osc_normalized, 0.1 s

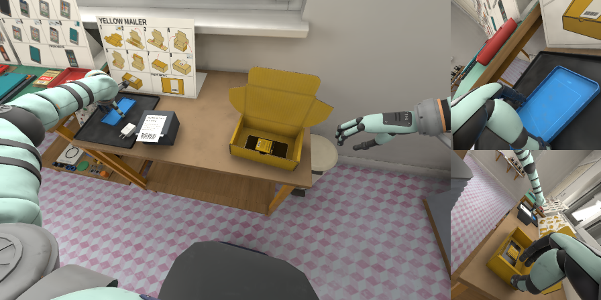R 479 -192 885, 3 17 -99, 17 97 17, 24, tips 12 21 104, 18 57 105, 3 58 105. L 575 634 726, 0 0 -100, -14 -99 0, 73, tips 13 3 104, 17 -83 106, 4 -82 105. Base. Head 14 45. Camera 201 21 1242, 49 17 -86, 24 -97 -6

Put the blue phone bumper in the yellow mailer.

[0.000, 0.000, 0.000, 0.000, 0.000, 0.000, 0.41, 0.000, 0.000, 0.000, 0.000, 0.000, 0.000, 0.000, 0.000, 0.000, 0.000, 0.000, 0.031, 0.000, 0.000, 0.000, -0.42, 0.000, 0.000, 0.000, 0.000, 0.007, 0.000, 0.000, 0.000, 0.000, 0.000, 0.000, 0.000, 0.000, 0.000]
